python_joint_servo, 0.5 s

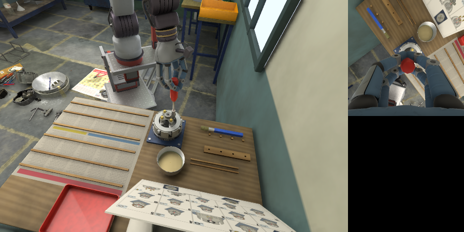R joints -1 13 108 6 44 67, 833 32 256, 27 8 -96, 35 -94 2, 0, tips 20 -4 144, 18 5 145, -18 11 146, -18 -6 145. Torso joints 391. Camera 1223 -176 626, -56 31 -77, 43 90 5
arm.servo_j([-0.024, 0.226, 1.884, 0.106, 0.760, 1.164])
arm.gripper.move(0.000)
arm.move_thumb(0.020, -0.004, 0.144)
arm.move_index(0.018, 0.005, 0.145)
arm.move_middle(-0.018, 0.011, 0.146)
arm.move_ring(-0.018, -0.006, 0.145)
torso.move(0.391)

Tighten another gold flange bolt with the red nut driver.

arm.servo_j([-0.083, 0.205, 1.916, -0.078, 0.687, 1.807])
arm.move_thumb(0.019, 0.021, 0.126)
arm.move_index(0.018, -0.033, 0.114)
arm.move_middle(-0.018, -0.032, 0.113)
arm.move_ring(-0.018, 0.033, 0.114)
